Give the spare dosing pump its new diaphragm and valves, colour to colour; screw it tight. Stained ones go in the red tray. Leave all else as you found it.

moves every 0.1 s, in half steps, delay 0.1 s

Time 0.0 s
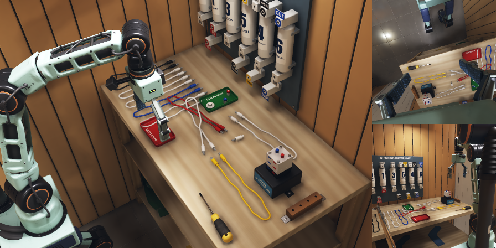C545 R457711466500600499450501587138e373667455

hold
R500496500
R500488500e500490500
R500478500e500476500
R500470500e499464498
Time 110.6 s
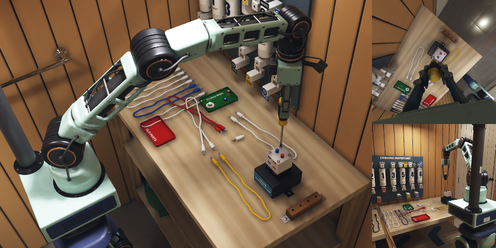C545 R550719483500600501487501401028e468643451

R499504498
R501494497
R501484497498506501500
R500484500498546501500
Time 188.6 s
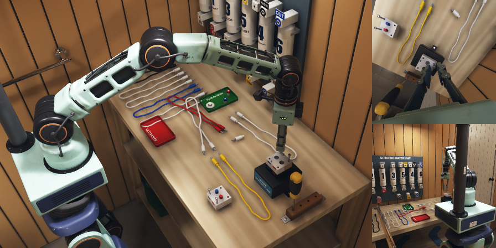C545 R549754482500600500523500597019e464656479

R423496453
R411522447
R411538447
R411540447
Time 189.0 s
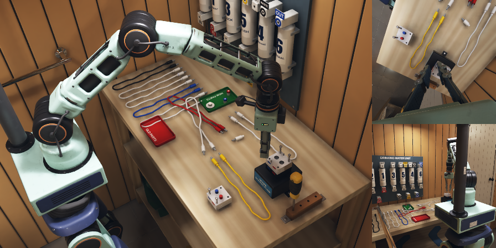C545 R532755472501600501523499597022e454641475

R409542448
R409540446
R410540445
R414540448
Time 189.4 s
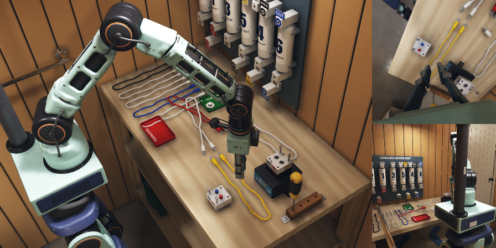C545 R513764460501600501523499597022e447635469

R427534458
R444524468
R470512482
R491504495
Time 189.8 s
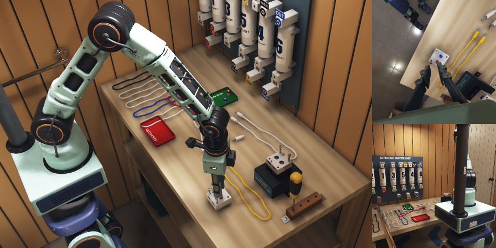C545 R498771451500600501523499597022e444632465

hold
R500500500
R500502500
R500514500
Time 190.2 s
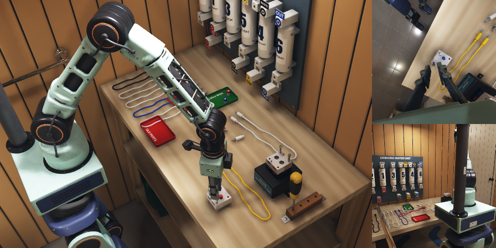C545 R498771451500600500523500597022e444632465

R500528500
R500536500
R500532500
R500520500
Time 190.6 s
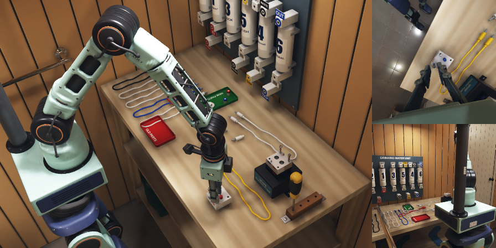C545 R498776451500600500523500597022e447635465

hold
hold
R500500500500502500477
hold
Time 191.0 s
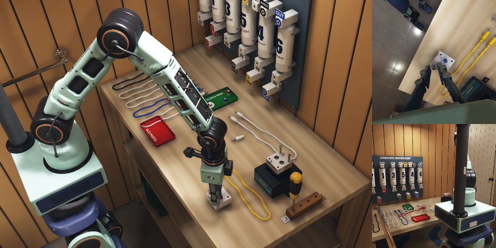C545 R498779451500600500523500597022e449637465

hold
hold
hold
hold
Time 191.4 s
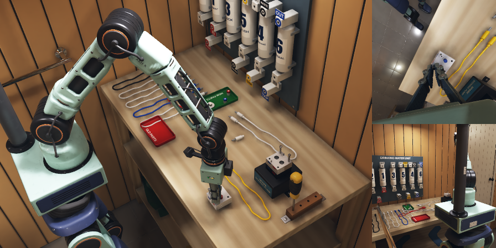C545 R498779451500600500524500597007e449637465

hold
hold
R500462500
R500424500
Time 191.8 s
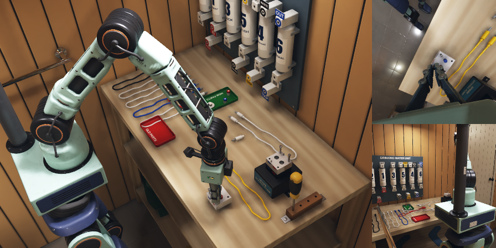C545 R498778451500600500524500597007e449637465

R501400502
R509398505
R534404513
R560422522
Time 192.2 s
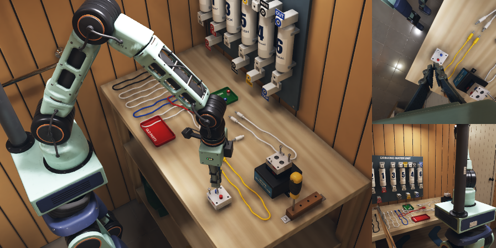C545 R501754452500600500524500597007e436627467

R586448532
R598478540
R606494543
R608502542499498498500
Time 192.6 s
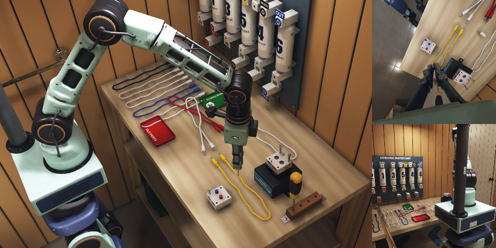C545 R518747459499600500524500597007e442631470

R605502541
R605502539
R587502534
R566502526
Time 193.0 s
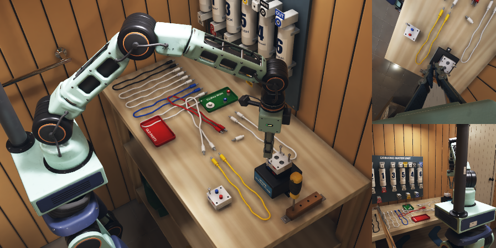C545 R543747469499600500523501597007e460649474

R534500513
R511500504
hold
hold
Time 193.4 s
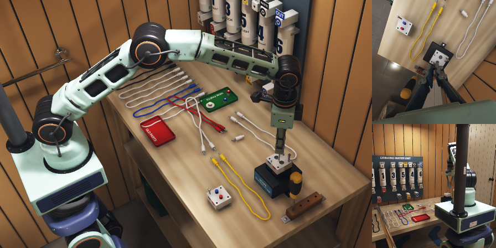C545 R547747471500600500523500597007e463653474

R499506492
R498514486
R499516487
R499514494
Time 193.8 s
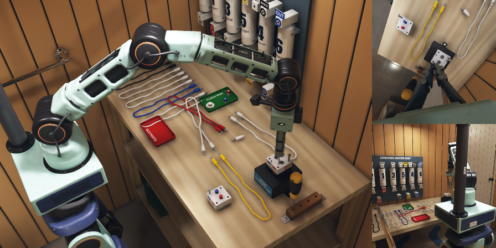C545 R547750469500600500523500597007e463653473

R500514500
R498516501
hold
R500504500
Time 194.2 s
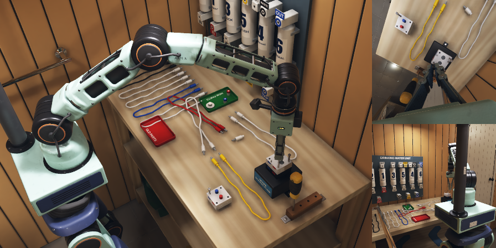C545 R547752469500600500523500597007e463654473

hold
hold
R500518500
R500534500
R500532500
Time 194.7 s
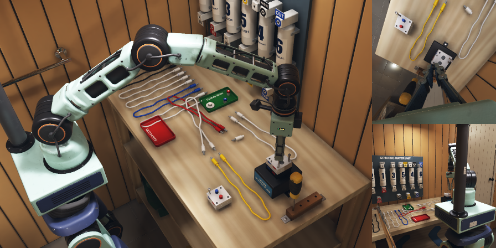C545 R547754469500600500523500597007e464654473

R500516500
hold
R500502500500500500513
hold
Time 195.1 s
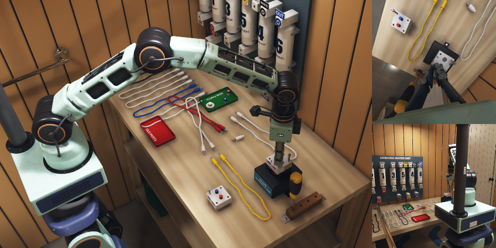C545 R547758469500600500523500597007e465656473

hold
hold
hold
hold
R500484500
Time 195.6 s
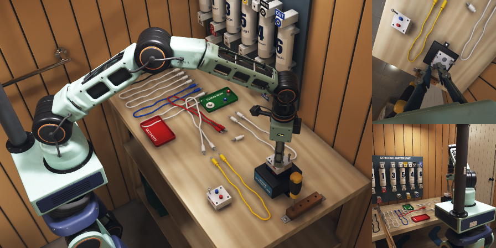C545 R547758469500600500523500597020e465656473

R493468499
R462464493
R425476489
R400504485
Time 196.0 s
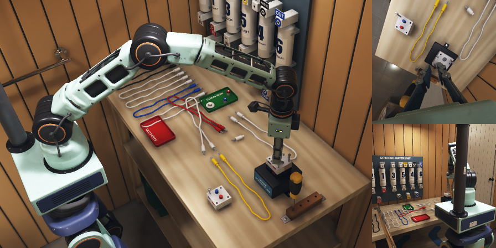C545 R544754468500600500523500597020e462651473

R391534485
R391548485
R388550484
R388548484
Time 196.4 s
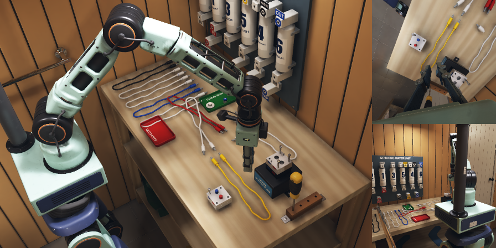C545 R518760464501600500523500597020e447635472

R391548485
R405542487
R425532489
R460518494
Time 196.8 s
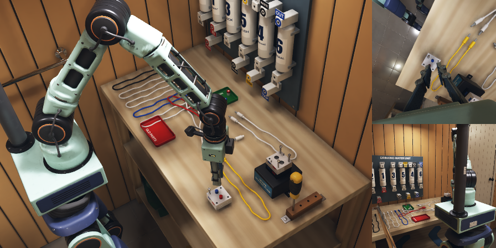C545 R496769460501600500523500597020e441630470

R488506497
hold
hold
hold
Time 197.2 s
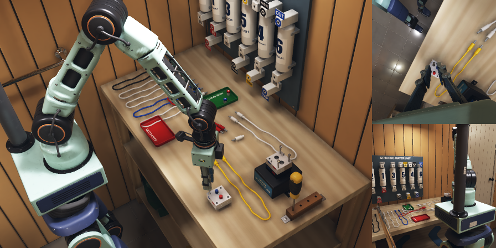C545 R493771460500600500523500597020e441630470

hold
R500514500
R500530500
R500536500
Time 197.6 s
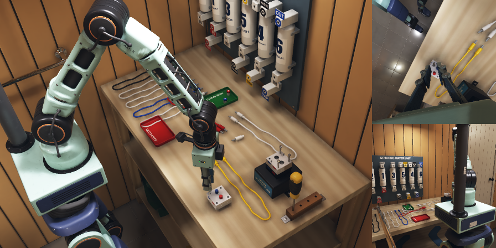C545 R493774460500600500523500597020e443632470

R500532500
R500520500
hold
hold
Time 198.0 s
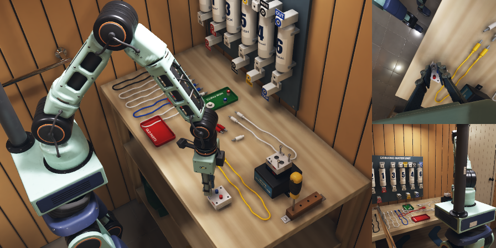C545 R493779460500600500523500597020e446634469

R500500500500502500479
R500500500
hold
hold
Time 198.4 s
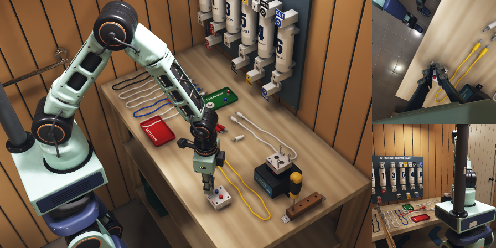C545 R493779460500600500524500597008e446634469

hold
hold
hold
hold
R500462500
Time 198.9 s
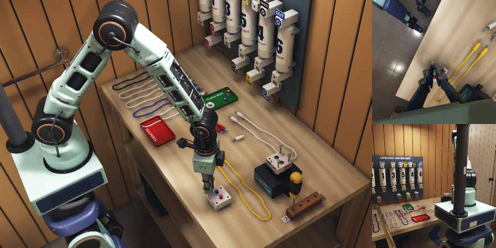C545 R493779460500600500524500597007e446634469

R500424500
R501402502
R511400504
R535402511
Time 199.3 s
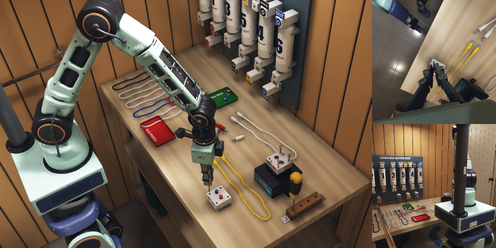C545 R493762460500600500524500597007e433625470

R561414519
R586444526
R602470534500498500500
R610488537
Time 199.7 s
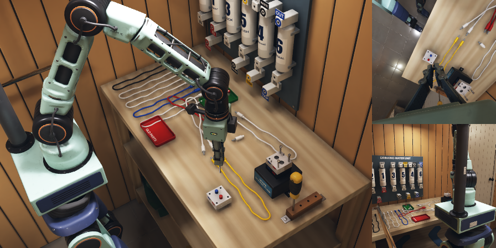C545 R507746465499600500524500597007e437628473

R612494536
R611496534
R607500534
R585510528
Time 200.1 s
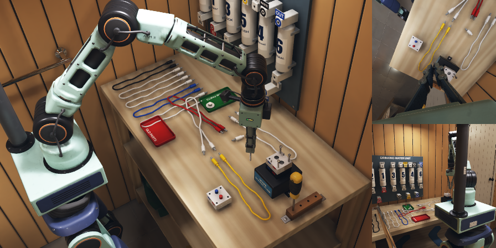C545 R532745473499600500523501597007e453641476

R559518520
R531514510
hold
hold
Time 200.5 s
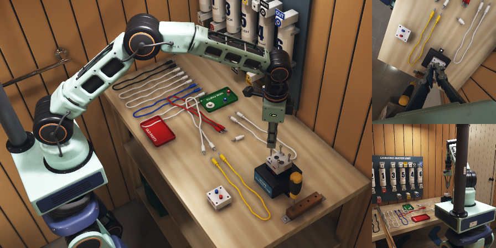C545 R543748477500600500523500597007e459648477

hold
R497506503
R495514504
R495516504
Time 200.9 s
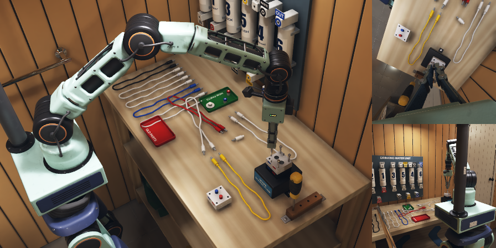C545 R542748477500600500524500597007e459648477

R498514501
R500514500
R500516500
hold
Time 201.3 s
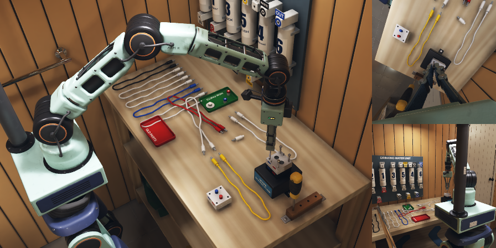C545 R541751478500600500523500597007e459649478

hold
hold
R500518500
R500534500
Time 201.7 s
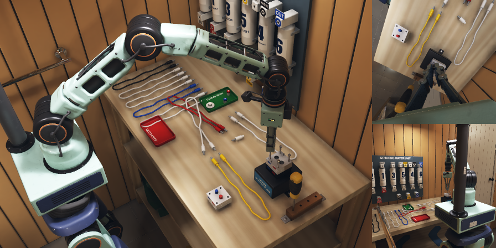C545 R542753478500600500523500597007e460650478

R500532500
R500518500
hold
R500502500500500500513
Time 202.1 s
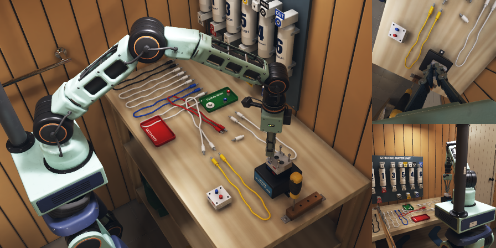C545 R541758478500600500523500597007e461651478

hold
hold
hold
hold
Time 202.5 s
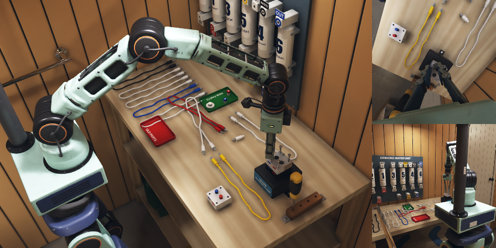C545 R541758478500600500523500597020e461651478

hold
R500484500
R500464500502502499500
R493434503504512498500
R483420505505526498500
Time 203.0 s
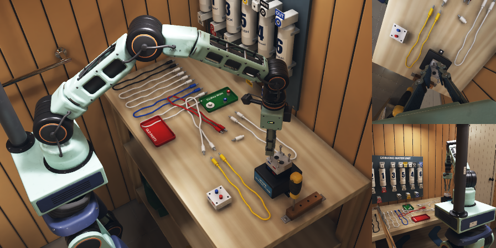C545 R541751478501600501527499596020e459648477

R468452512511548495500
R455502518516568493500
R449546518517574490500
R450570515515570489500
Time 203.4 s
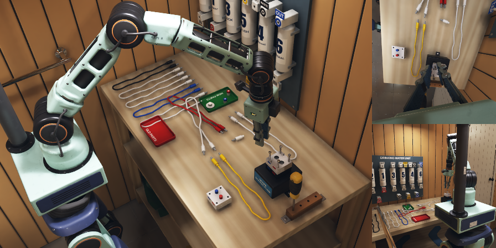C545 R534747480507599509561488578020e451639478

R461590511509554490500
R475602507506534493500
R486610504503518497500
R496608500
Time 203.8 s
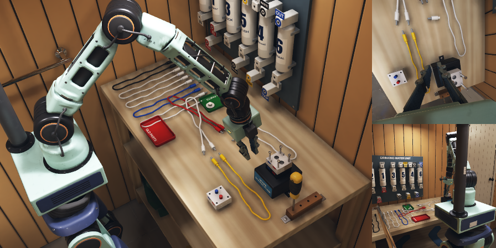C545 R526770482518598511584479550020e451639479

R500594500
R502572499
R500552500
R501536502
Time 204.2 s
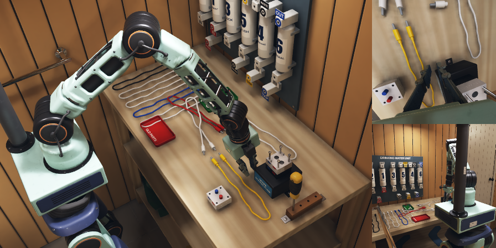C545 R526787482518598511584479550020e459649478

R500518500
hold
hold
hold
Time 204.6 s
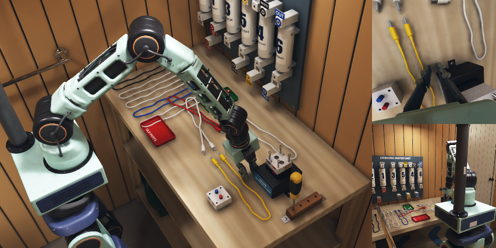C545 R526790482518598511584479550020e461650478

R489500494
R479500487
R476500486
R477498488
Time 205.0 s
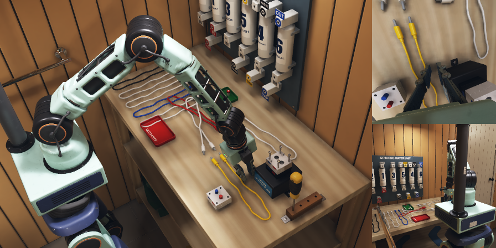C545 R522790480518598511584479550020e460648475

R488486492
R500476500
R503484503
hold
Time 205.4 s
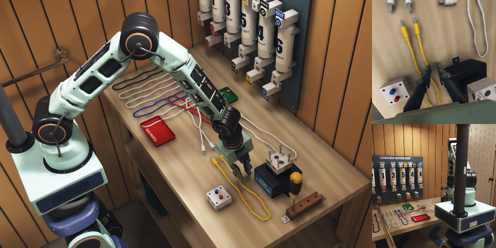C545 R521786480518598511584479550020e457646475

hold
hold
R494476492504500505500
R486452482512500512540
